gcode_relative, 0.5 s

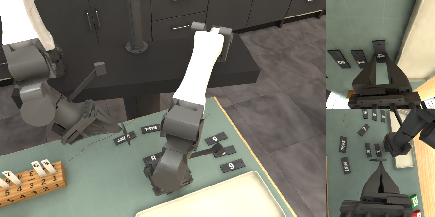R 437 -76 174, 23 64 -73, 95 1 31, 0. L 525 55 13, 9 -25 -96, 94 33 0, 24. Camera 812 -21 666, -65 10 -76, 15 99 0

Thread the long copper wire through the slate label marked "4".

T2 G91 G1 X-8.9 Y0.0 Z17.6 A-0.3 B2.2 C3.1 S13.8
